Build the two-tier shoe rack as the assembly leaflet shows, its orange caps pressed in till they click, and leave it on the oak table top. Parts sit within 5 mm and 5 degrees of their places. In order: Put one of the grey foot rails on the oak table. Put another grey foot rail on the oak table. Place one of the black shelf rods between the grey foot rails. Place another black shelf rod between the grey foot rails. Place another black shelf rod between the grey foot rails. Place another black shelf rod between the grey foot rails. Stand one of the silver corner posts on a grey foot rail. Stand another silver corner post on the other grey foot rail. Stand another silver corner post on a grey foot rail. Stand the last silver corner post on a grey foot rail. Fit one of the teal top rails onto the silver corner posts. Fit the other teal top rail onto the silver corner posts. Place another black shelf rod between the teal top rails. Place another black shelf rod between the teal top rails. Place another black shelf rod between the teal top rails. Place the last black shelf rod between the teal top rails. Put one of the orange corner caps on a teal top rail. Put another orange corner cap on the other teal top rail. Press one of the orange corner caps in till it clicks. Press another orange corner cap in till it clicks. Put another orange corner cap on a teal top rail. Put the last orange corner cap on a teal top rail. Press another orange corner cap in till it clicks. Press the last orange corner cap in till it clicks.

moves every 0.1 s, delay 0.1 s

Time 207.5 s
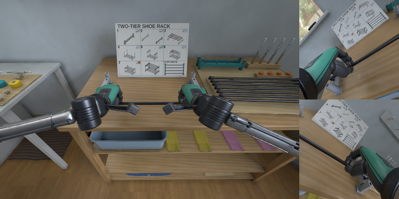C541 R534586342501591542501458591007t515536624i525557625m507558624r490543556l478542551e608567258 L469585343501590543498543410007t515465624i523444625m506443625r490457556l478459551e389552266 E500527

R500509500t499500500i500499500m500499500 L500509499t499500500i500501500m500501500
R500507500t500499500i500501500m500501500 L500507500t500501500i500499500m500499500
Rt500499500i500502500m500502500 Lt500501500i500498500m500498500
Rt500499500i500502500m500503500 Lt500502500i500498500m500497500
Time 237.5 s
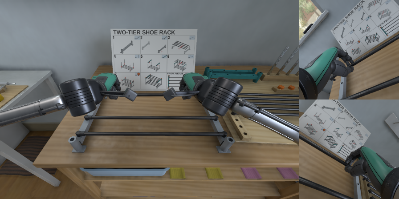C541 R534575343501591542501458591007t515535625i523557625m507556625r490543556l478542551e606564262 L468574343501591542499542409007t516464624i524443625m506442625r490457555l478458551e389549267 E500527

hold
hold
hold
hold
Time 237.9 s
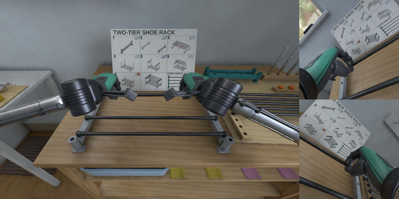C541 R534575343501591542501458591007t515535625i523557625m507556625r490543556l478542551e607564262 L469574343501591542499542409007t516464624i524443625m506442625r490457555l478458551e389549267 E500527

R502508499 L502508500
R503516499 L503517500
R503519500 L503519500
R502515500500501500500 L502514500500501500500
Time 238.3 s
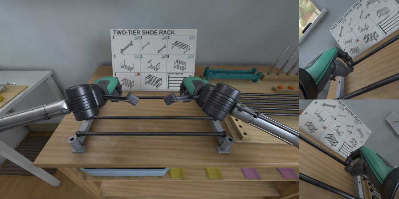C541 R535580343501591542501458591007t515535625i523557625m507556625r490543556l478542551e608566260 L469579344501591542499542409007t516464624i524443625m506442625r490457555l478458551e389551267 E500527

L501508500
R500502499
hold
hold
hold
